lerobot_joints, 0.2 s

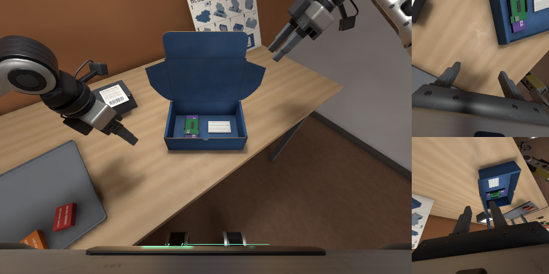R joints 81 35 -58 63 98 -97 -62, 561 -194 254, 0 50 -87, -100 0 0, 40. L joints 100 70 -106 132 84 -72 34, 356 225 147, 16 -13 -98, -49 -87 4, 84. Torso joints 415. Base. Head 0 55. Camera 112 0 477, 57 0 -82, 0 -100 0
{"right_j1.pos": 81.4, "right_j2.pos": 35.4, "right_j3.pos": -57.9, "right_j4.pos": 62.5, "right_j5.pos": 98.2, "right_j6.pos": -97.3, "right_j7.pos": -61.6, "right_grip.pos": 36, "left_j1.pos": 100.5, "left_j2.pos": 69.6, "left_j3.pos": -105.6, "left_j4.pos": 131.9, "left_j5.pos": 84.1, "left_j6.pos": -72.3, "left_j7.pos": 33.6, "left_grip.pos": 77, "t1.pos": 415.2, "forward.pos": 0.0, "left.pos": 0.0, "turn_left.pos": 0.0, "pan.pos": 0.0, "tilt.pos": 54.9}

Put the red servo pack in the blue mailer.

{"right_j1.pos": 81.4, "right_j2.pos": 35.4, "right_j3.pos": -57.9, "right_j4.pos": 62.6, "right_j5.pos": 98.2, "right_j6.pos": -97.3, "right_j7.pos": -61.5, "right_grip.pos": 36, "left_j1.pos": 99.8, "left_j2.pos": 87.3, "left_j3.pos": -105.4, "left_j4.pos": 135.6, "left_j5.pos": 86.8, "left_j6.pos": -71.8, "left_j7.pos": 8.1, "left_grip.pos": 77, "t1.pos": 415.1, "forward.pos": 0.0, "left.pos": 0.0, "turn_left.pos": 0.0, "pan.pos": 0.1, "tilt.pos": 54.9}
